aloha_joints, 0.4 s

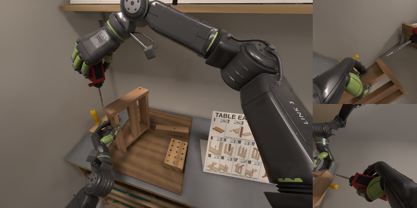R joints 111 15 -81 70 125 -62 -79, 528 89 471, 55 34 -77, -54 84 -2, 36, tips 18 20 125, 22 71 126, 2 71 125, -15 68 122, -28 64 109. L joints 12 22 -43 119 130 54 -25, 516 82 227, 80 -60 1, -60 -80 -1, 38, tips 14 -22 123, 21 -74 126, 3 -77 126, -12 -63 120, -27 -70 109. Torso joints 456. Base. Head -13 38. Camera 107 -18 638, 77 -17 -61, -22 -98 0
[0.201, 0.391, -0.742, 2.082, 2.277, 0.947, -0.445, 0.39, 0.014, -0.022, 0.123, 0.021, -0.074, 0.126, 0.003, -0.077, 0.126, -0.012, -0.063, 0.120, -0.027, -0.070, 0.109, 1.937, 0.268, -1.414, 1.229, 2.180, -1.084, -1.385, 0.37, 0.018, 0.020, 0.125, 0.022, 0.071, 0.126, 0.002, 0.071, 0.125, -0.015, 0.068, 0.122, -0.028, 0.064, 0.109, 0.456, 0.000, 0.000, 0.000, -0.222, 0.659]

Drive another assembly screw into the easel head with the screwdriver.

[0.200, 0.388, -0.742, 2.076, 2.271, 0.945, -0.437, 0.24, 0.020, -0.069, 0.102, 0.020, -0.043, 0.115, 0.004, -0.057, 0.120, -0.012, -0.062, 0.120, -0.027, -0.070, 0.109, 1.936, 0.270, -1.412, 1.230, 2.180, -1.082, -1.385, 0.22, 0.016, 0.064, 0.108, 0.021, 0.045, 0.117, 0.003, 0.056, 0.120, -0.014, 0.065, 0.121, -0.026, 0.063, 0.108, 0.456, 0.000, 0.000, 0.000, -0.222, 0.659]
